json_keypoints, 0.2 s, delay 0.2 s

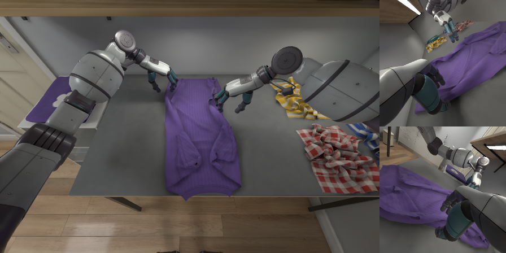R 649 -171 891, 1 9 -100, 10 99 9, 50, tips 21 23 153, 30 93 155, 5 94 154. L 806 124 867, -1 -10 -99, -6 99 -10, 46, tips 21 -25 153, 30 -91 154, 6 -92 154. Base. Head 0 54. Camera 214 0 1366, 58 0 -81, 0 -100 0
{"right": {"points": [647.9, -182.2, 1010.6, 645.4, -205.6, 887.8, 652.4, -136.5, 894.3], "thumb": [21.1, 23.3, 153.1], "index": [30.1, 93.4, 154.8], "middle": [5.4, 93.7, 154.4]}, "left": {"points": [806.8, 136.4, 986.4, 803.9, 157.3, 863.7, 808.0, 91.5, 870.4], "thumb": [20.9, -24.9, 153.0], "index": [29.8, -91.4, 154.4], "middle": [5.8, -91.7, 154.0]}, "base": [0.0, 0.0, 0.000], "head": [0.000, 0.948]}

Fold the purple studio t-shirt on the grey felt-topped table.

{"right": {"points": [605.1, -175.7, 993.8, 602.1, -198.3, 870.9, 607.3, -128.8, 878.0], "thumb": [21.2, 23.0, 153.1], "index": [30.0, 92.6, 154.7]}, "left": {"points": [808.9, 132.6, 976.2, 806.3, 153.6, 853.5, 810.4, 87.6, 860.2], "thumb": [21.1, -24.7, 153.0], "index": [29.7, -91.4, 154.4], "middle": [5.8, -91.8, 154.0]}, "base": [-0.1, 0.0, 0.000], "head": [0.000, 0.947]}
